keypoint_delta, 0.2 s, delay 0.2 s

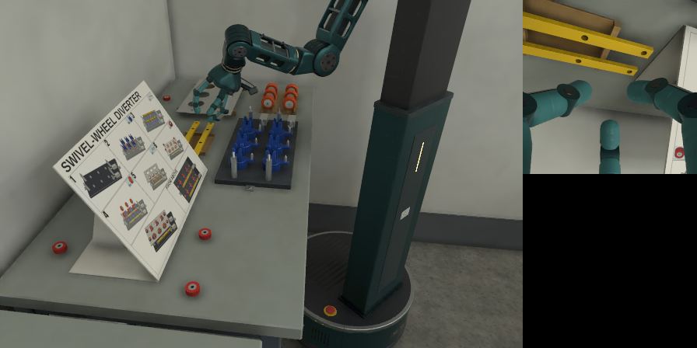R -155 497 1086, -50 86 -12, -24 -26 -94, 36, tips 0 -27 152, 22 13 153, -23 13 152. Base. Camera 632, 0 55 84, 100 -1 0

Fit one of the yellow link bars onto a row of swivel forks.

R458488507538513521579539506t500500500i500500500m500500500 B500500500
